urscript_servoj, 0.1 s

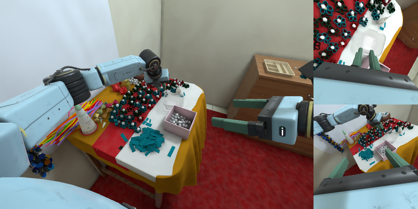R joints 41 36 -32 133 -107 70 8, 381 -36 345, 29 82 -49, 91 -40 -13, 110. L joints 68 36 -69 71 -118 67 53, 638 248 163, 43 -11 -90, 27 -93 24, 20. Torso joints 318. Camera 96 34 585, 67 30 -68, 41 -91 0
servoj([0.7128, 0.6246, -0.5524, 2.3236, -1.8753, 1.2283, 0.1476]) # right
rq_move(0) # right
servoj([1.1880, 0.6207, -1.2022, 1.2418, -2.0567, 1.1672, 0.9217]) # left
rq_move(208) # left
set_torso([0.318])

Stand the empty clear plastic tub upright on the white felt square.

servoj([0.7135, 0.6244, -0.5527, 2.3237, -1.8760, 1.2291, 0.1486]) # right
servoj([1.2114, 0.6363, -1.1921, 1.2722, -2.0412, 1.2067, 0.9272]) # left
